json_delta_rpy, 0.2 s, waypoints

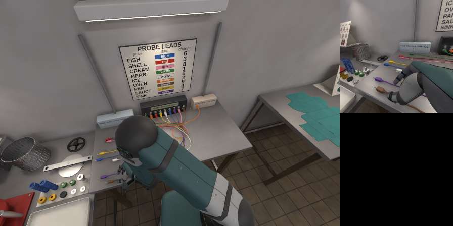R 249 441 899, -23 66 -71, 94 34 1, 14, tips 15 27 124, 15 67 125, 6 43 74. Base. Head 0 48. Camera 19 172 1661, 67 -1 -74, -1 -100 0

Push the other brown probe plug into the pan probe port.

{"arm": {"position": {"x": -8.5, "y": 37.0, "z": -28.5}, "rotation": {"roll": 0.0, "pitch": 0.1, "yaw": 2.9}, "thumb": {"thumb_x": -0.1, "thumb_y": -0.1, "thumb_z": -0.2}, "index": {"index_x": -0.7, "index_y": -0.4, "index_z": 0.1}, "middle": {"middle_x": -0.4, "middle_y": 0.3, "middle_z": -0.3}}, "head": {"pan": 0.0, "tilt": -0.1}}
